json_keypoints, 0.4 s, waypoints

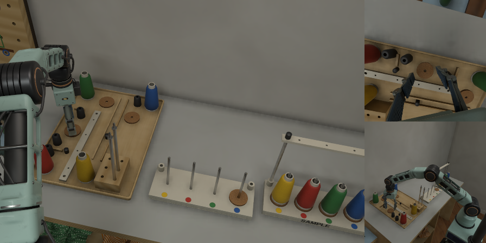R 623 196 51, -1 0 -100, 88 47 -1, 69. Base. Camera -209 -309 1028, 69 10 -72, 20 -98 6
{"arm": {"points": [623.9, 196.8, 170.9, 584.1, 175.2, 51.2, 662.2, 217.3, 50.6]}, "base": [0.0, 0.0, 0.000]}

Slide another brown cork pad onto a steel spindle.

{"arm": {"points": [623.3, 196.7, 147.9, 583.6, 175.2, 28.2, 661.7, 217.3, 27.6]}, "base": [-0.2, 0.0, 0.000]}
